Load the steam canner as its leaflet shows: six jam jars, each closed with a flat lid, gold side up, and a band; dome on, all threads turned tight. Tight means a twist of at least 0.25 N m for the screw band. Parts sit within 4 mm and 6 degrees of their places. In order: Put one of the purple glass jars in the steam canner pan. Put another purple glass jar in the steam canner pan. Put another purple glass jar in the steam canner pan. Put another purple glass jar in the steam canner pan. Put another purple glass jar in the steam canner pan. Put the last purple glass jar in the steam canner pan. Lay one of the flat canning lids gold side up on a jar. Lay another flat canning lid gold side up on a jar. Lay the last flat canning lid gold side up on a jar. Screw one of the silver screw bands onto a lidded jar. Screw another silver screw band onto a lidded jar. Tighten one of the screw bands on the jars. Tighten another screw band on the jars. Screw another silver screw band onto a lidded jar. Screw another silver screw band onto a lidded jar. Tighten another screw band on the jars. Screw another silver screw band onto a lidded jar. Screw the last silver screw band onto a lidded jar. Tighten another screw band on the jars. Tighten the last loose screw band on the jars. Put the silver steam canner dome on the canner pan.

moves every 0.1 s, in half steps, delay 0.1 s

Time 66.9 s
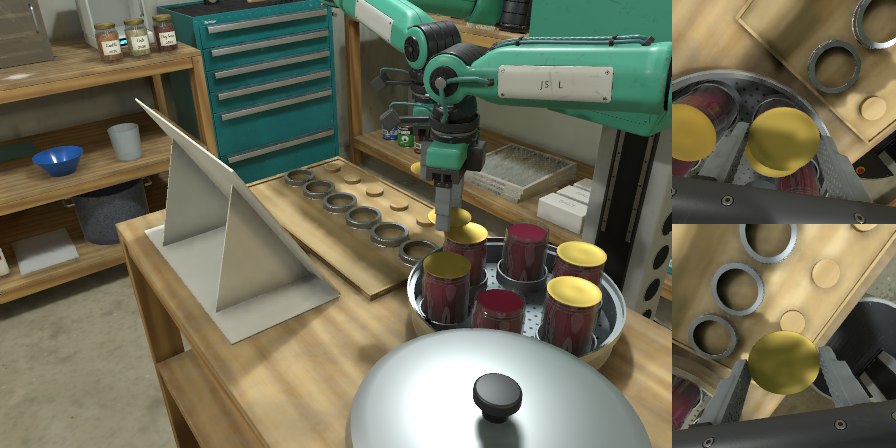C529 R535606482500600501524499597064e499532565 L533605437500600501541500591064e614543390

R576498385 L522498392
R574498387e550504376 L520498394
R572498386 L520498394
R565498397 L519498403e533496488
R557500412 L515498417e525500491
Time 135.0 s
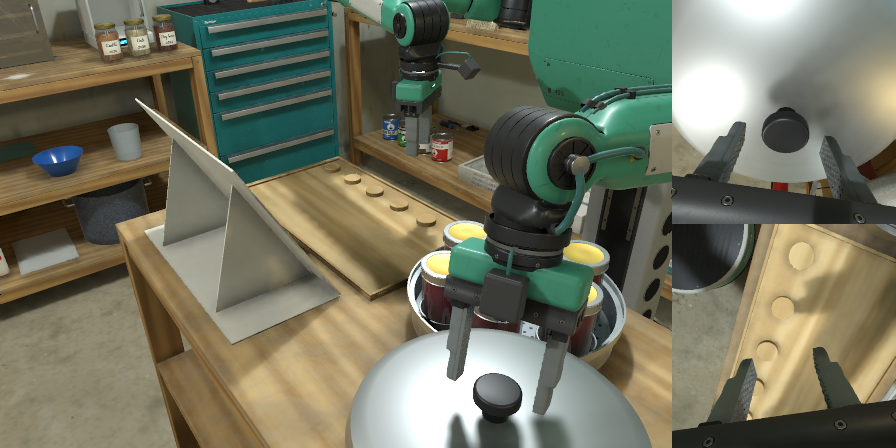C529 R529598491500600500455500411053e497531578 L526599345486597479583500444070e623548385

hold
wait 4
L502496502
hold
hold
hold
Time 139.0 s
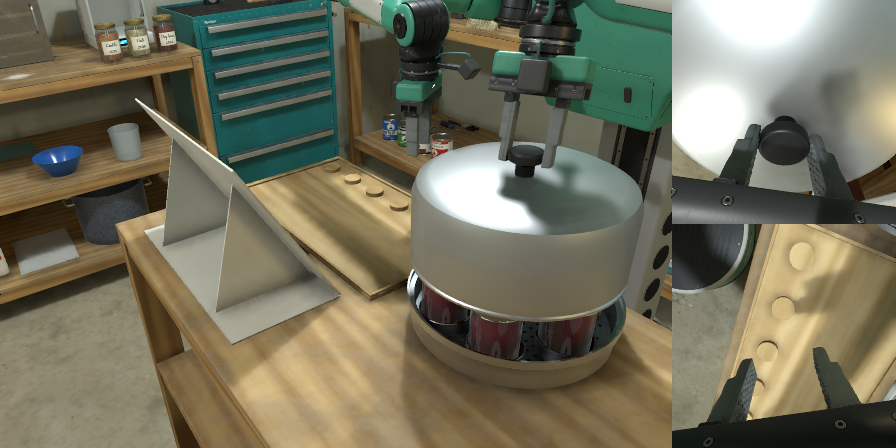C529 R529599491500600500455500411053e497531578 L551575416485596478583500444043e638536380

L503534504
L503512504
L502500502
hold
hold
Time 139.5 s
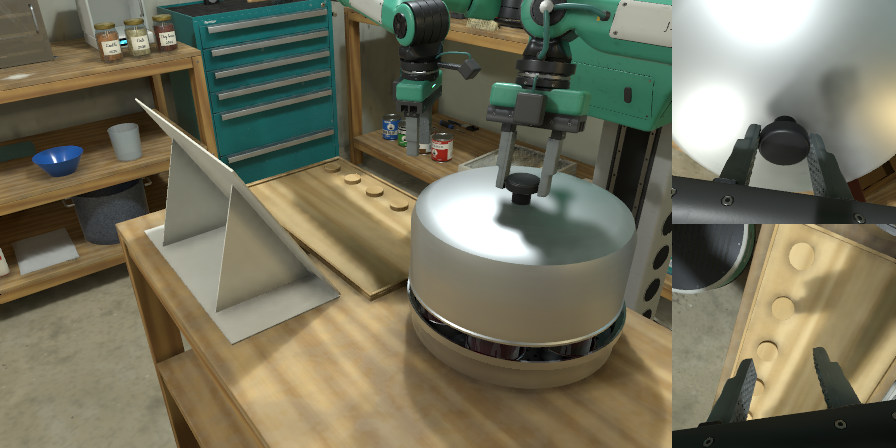C529 R529598491500600500455500411053e497531578 L551583416485597478583500444043e638540380

L500504502497500494500
L499510504495500491500
L497512506493502491500
L497508506495502493500
L495504509497500496500
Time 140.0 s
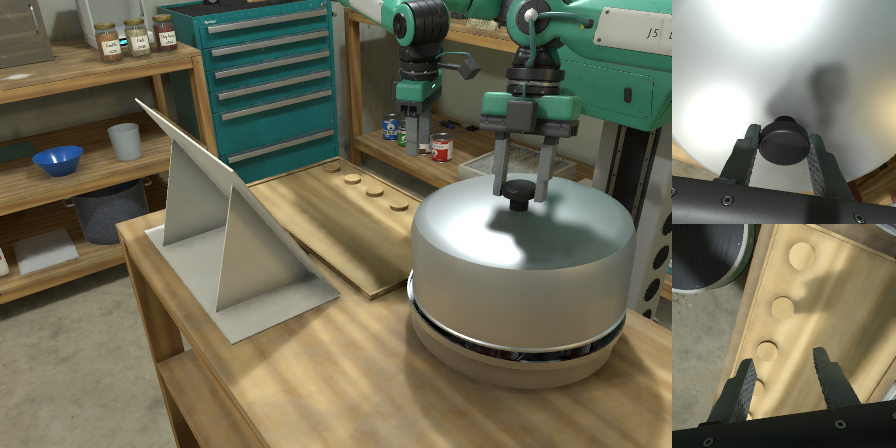C529 R529598491500600500455500411053e497531578 L550586416491596475582493443043e635540381

L491500509
L487496512
L489496510500500502500
L495500507503500506500
L503506504508500511500
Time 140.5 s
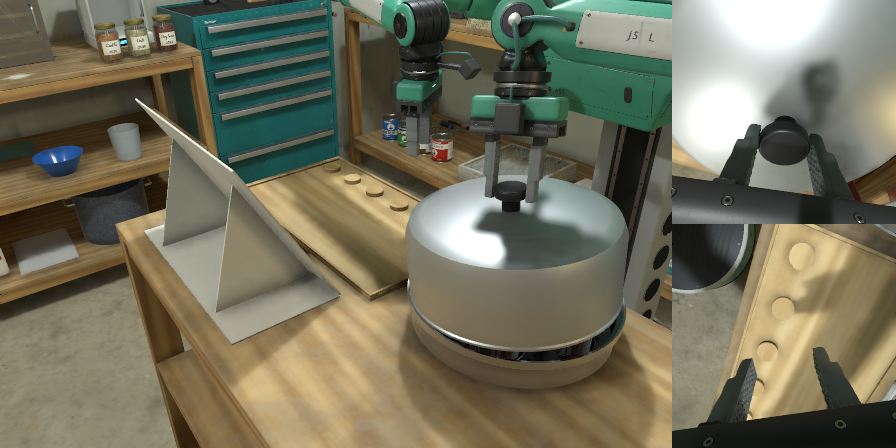C529 R529598491500600500455500410053e497531578 L548587418493596474582491444043e631540382

L508510499508502513500
L512510496508502511500
L512510496
L510510497503500504500
L508506499
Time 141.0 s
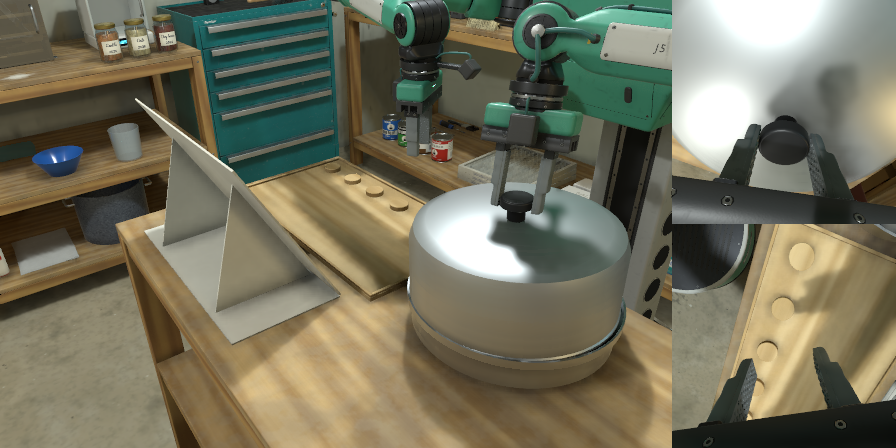C529 R529598491500600500455500411053e497531578 L550590416485597479582500443043e637543380

hold
hold
L502502502499500496532
L502498502
hold
L500496502
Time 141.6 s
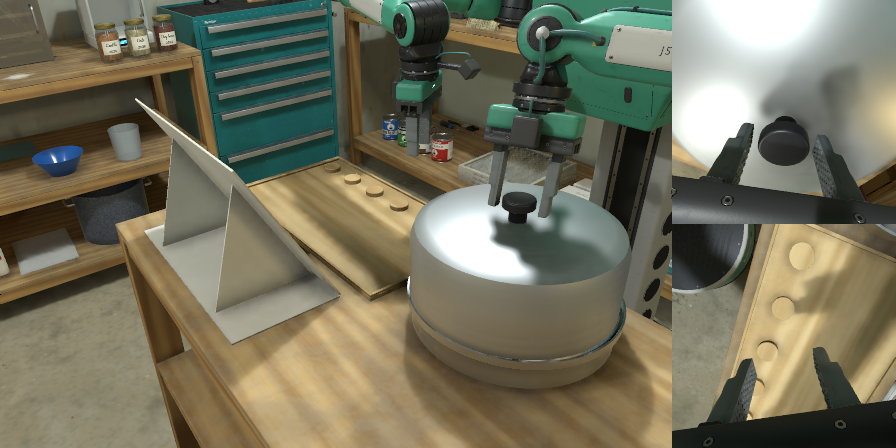C529 R529599491500600500455500411053e497531578 L550590416485597479582500443066e638544380

hold
L502496502
L502484502
L504466501
L511436507e502466502
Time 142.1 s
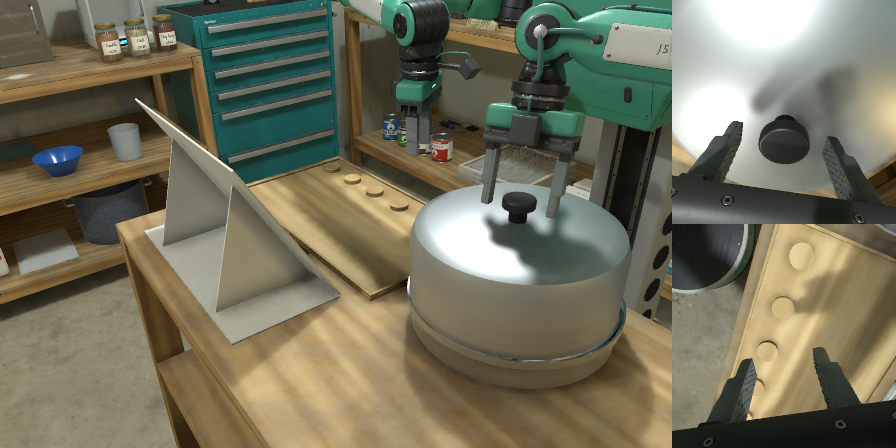C529 R529598491500600500455500411053e497531578 L550590416486597479582500443075e638543380

L520414513
L536404526
L551414534
L553438533
L544464528
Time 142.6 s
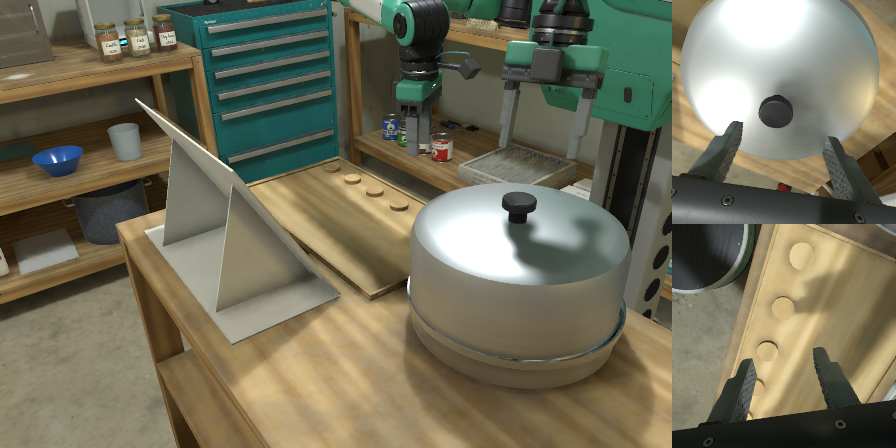C529 R529598491500600500455500410053e497531578 L557569421486597479582500443075e641534380

L524484517
L509494507
hold
hold
hold
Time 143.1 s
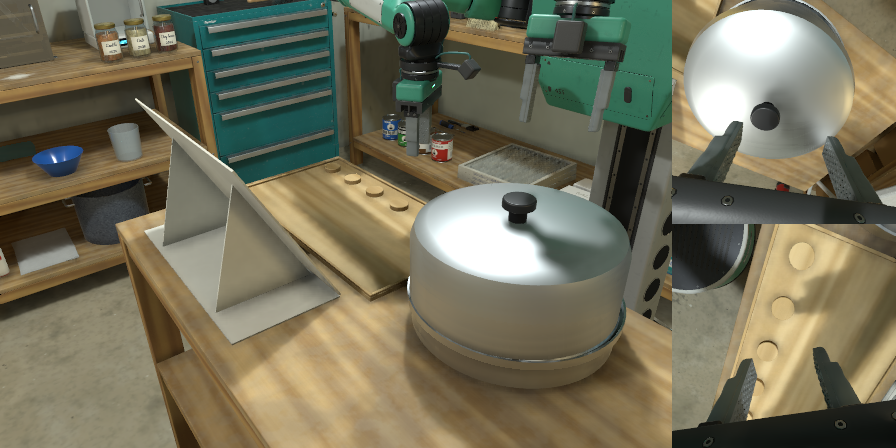C529 R529598491500600500455500411053e497531578 L563565424486597479582500443075e643532380

hold
hold
hold
hold
hold
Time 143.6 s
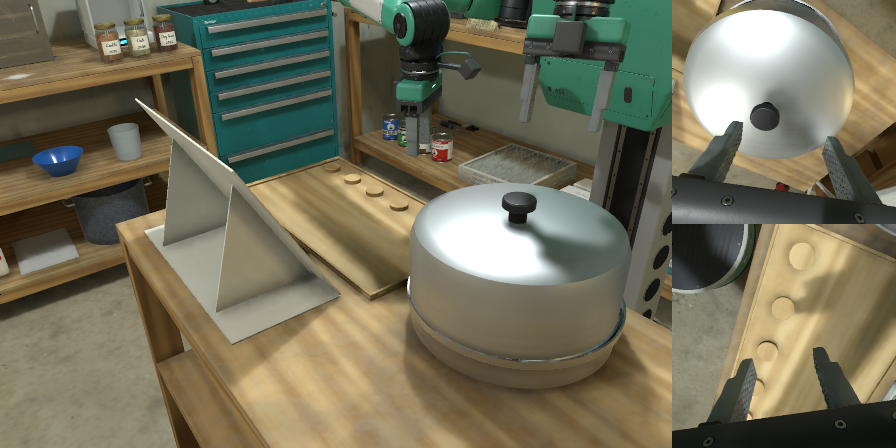C529 R529598491500600500455500411053e497531578 L563565424486597479582499443075e643532380

hold
hold
hold
hold
hold
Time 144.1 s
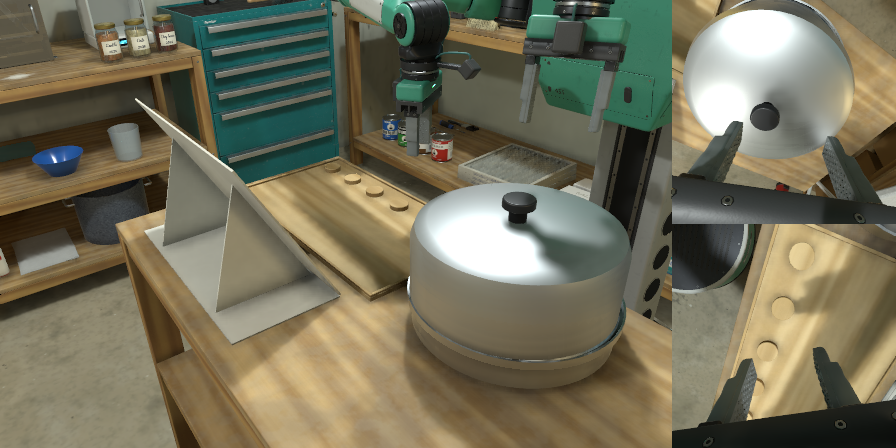C529 R529598491500600500455500411053e497531578 L563565424486597479582499443075e643532380

done
